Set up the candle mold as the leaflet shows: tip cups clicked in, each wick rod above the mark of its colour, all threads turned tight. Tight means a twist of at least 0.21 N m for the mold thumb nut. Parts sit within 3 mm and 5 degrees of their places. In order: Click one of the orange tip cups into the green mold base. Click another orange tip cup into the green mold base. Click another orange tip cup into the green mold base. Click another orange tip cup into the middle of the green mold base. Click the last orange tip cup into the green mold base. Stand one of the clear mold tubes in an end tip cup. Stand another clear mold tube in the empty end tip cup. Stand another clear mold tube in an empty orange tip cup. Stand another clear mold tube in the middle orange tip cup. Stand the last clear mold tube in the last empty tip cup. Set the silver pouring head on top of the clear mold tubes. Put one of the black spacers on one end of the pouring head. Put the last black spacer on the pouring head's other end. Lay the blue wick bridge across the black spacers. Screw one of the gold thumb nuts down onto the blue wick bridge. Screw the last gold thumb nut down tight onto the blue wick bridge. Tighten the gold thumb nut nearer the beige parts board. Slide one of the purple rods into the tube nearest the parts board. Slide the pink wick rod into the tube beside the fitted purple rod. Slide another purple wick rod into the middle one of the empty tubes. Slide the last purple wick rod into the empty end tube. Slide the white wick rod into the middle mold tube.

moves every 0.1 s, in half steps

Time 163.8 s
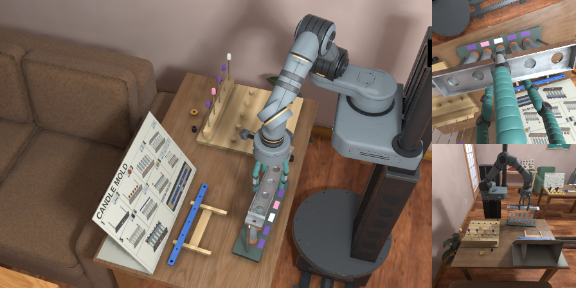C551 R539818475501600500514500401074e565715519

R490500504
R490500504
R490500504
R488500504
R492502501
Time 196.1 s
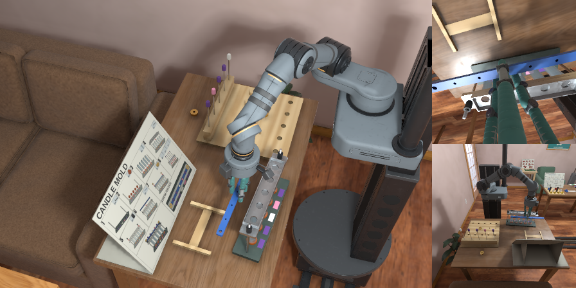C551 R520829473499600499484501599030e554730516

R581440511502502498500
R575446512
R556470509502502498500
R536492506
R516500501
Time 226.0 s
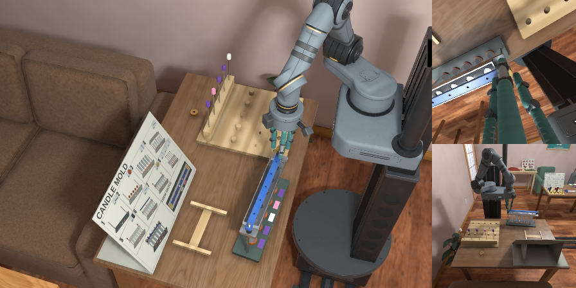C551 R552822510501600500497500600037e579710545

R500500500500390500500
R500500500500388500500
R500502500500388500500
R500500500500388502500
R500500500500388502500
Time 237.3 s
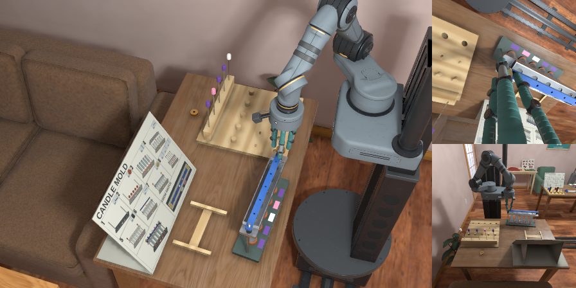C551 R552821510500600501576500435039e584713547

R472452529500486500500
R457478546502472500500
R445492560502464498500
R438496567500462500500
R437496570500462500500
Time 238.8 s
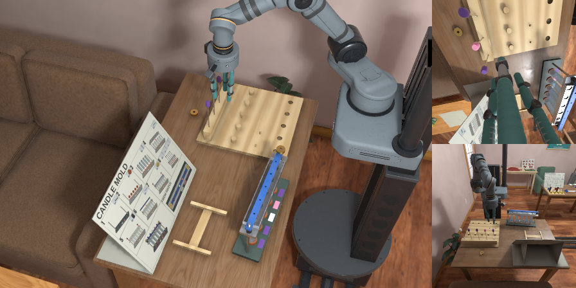C551 R506811560501600500597499525042e559717569

R437496570500464502500e456534530
R438498567502462502500
R442500563502462502500
R448506553500462502500
R455514546500464502500
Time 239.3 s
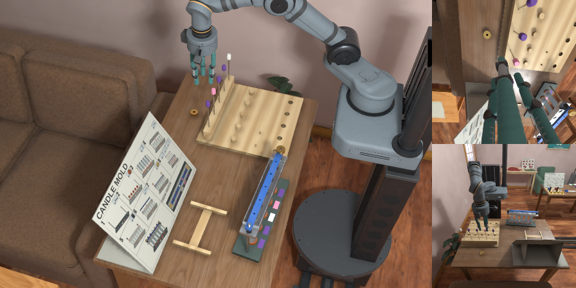C551 R489810578501600500582500557042e545726576

R461524545502468502500
R464536541502476502500
R467558534502488502500
R474574527
R484584515500500502500
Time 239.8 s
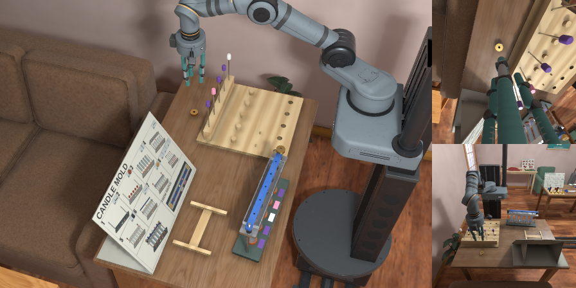C551 R479824590501600500568499574042e535738580

R493588507
R498590502
R500590498
R500590498e493554505
R500588498
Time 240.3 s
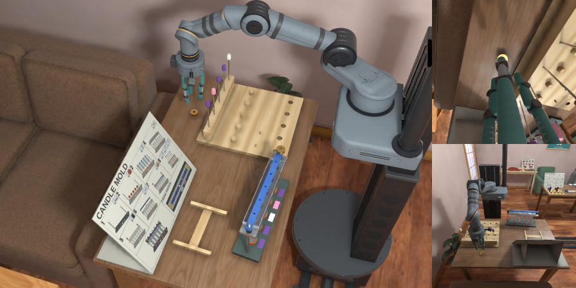C551 R478848591501600500568499574042e531752582

R500574498
R500558498
R500532500
R500510500
hold
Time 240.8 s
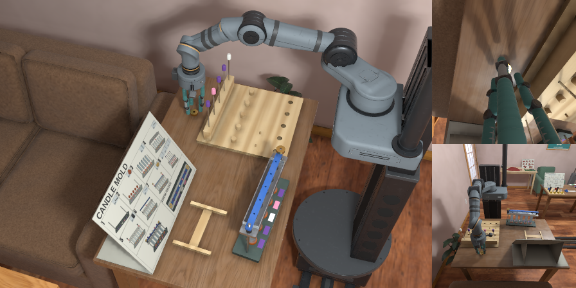C551 R478861590501600500568500573042e529760582

hold
R502514500
R504526499
R502528500
R500524500
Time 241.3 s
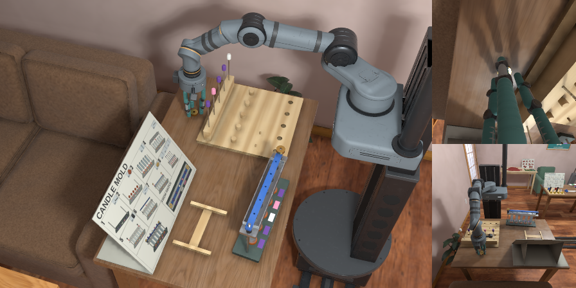C551 R479866590500600500568500573042e529763582

R500514498
hold
hold
R500500502500500500477
hold
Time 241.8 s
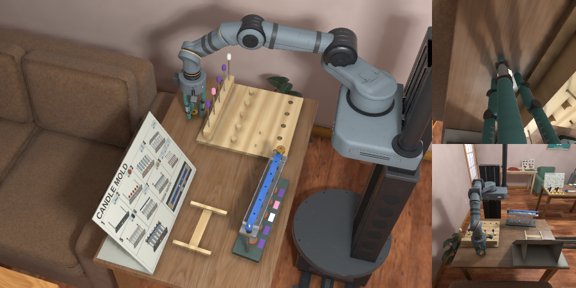C551 R479868590500600500568500573041e529764582

R500500500
hold
hold
hold
hold
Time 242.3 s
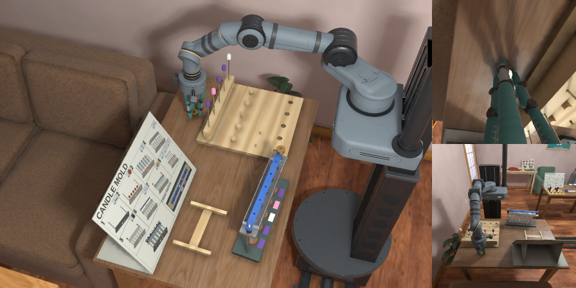C551 R479868590500600500568500573028e529764582

hold
R500466500
R500430500
R504404499
R502394500500500500500
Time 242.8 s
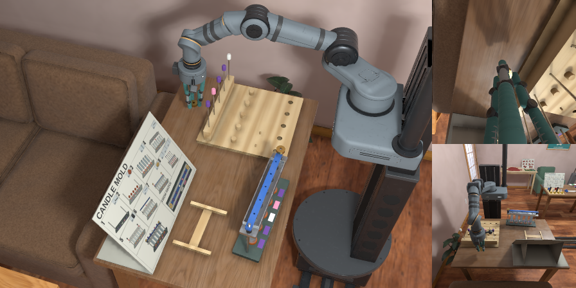C551 R479851590499600500568500573028e531754582

R500392500e520444499
R502394500e516450497
R505394495
R506396485
R510406464
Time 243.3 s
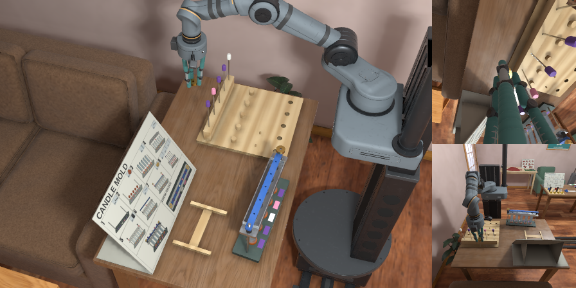C551 R479822588499600500568501573028e537738581

R515418447500496498500
R517446446500482498500
R514472453500468498500
R512486453500462498500
R515492447500462498500
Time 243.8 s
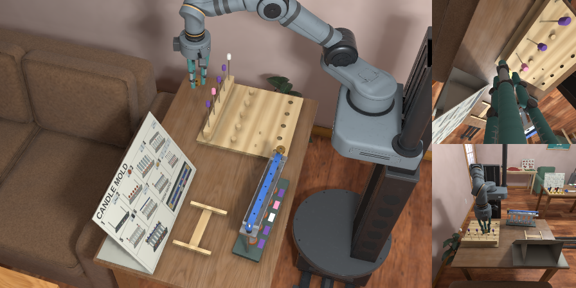C551 R484811574500600500548500588028e542728573

R520494436500464500500
R520498428500464500500
R522500423500464500500
R523502421500464498500
R523502421500464498500
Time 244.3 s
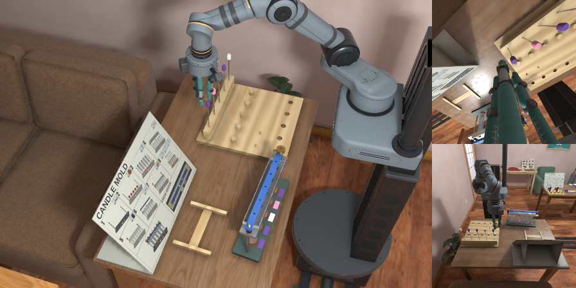C551 R489811556500600500518500598028e546724564

R523500421500464500500
R523500421500462500500e516498465
R523502421500462498500
R523502421498464498500
R523502419498464500500
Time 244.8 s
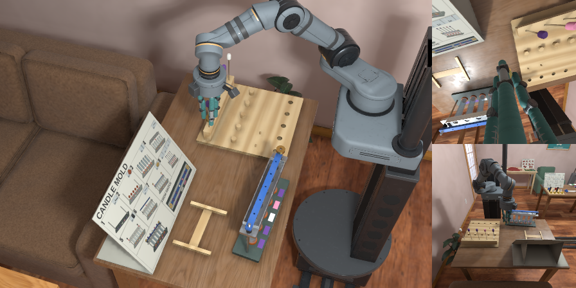C551 R496812532500600500479500598028e549722553

R523502421500464500500
R525502421500464500500
R523502421500464500500
R523500421500464500500
R523500421500464500500
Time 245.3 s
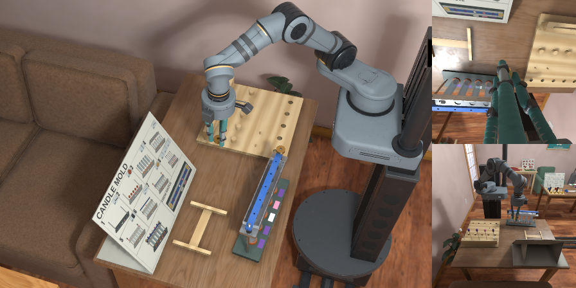C551 R503812510500600500447499585028e551722541

R523502419498462500500
R523502421498462500500
R523500421500464500500
R523500421500464500500
R523502421500464500500
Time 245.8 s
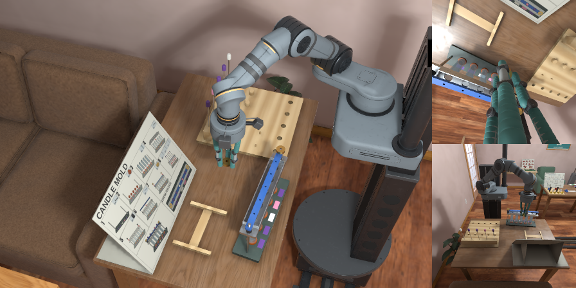C551 R509813488500600500420500560028e551723527

R522502423500464500500
R522502423500464500500
R523502421498464500500
R523502421498464502500e503518447
R523502421500464502500e505520444
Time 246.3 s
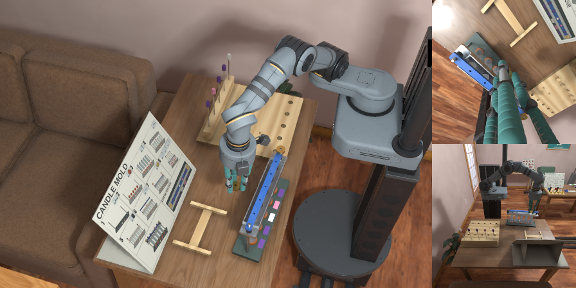C551 R515813468500600500405500532028e552727512

R525502421500464500500e502518439
R523502421498464500500e503518443
R522502423498464500500
R522500425500464502500
R521502430500466502500
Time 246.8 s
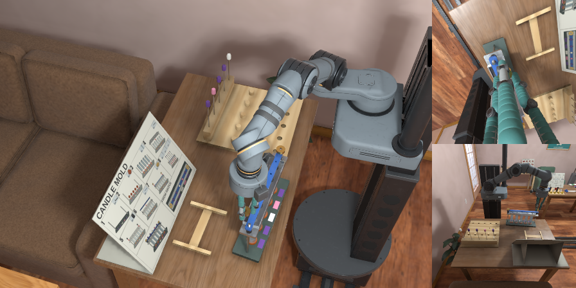C551 R522814444500600500400500494028e553732496

R514512449498476502500
R506518475498488500500
R503512493
hold
hold
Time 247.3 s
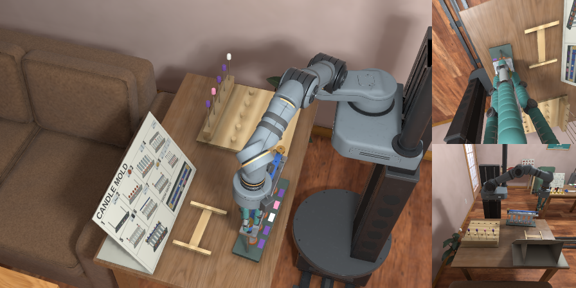C551 R523817439499600499401499485028e553735490

hold
R500500502
R503502506
R505504507
R506504509
R503506508502500498500
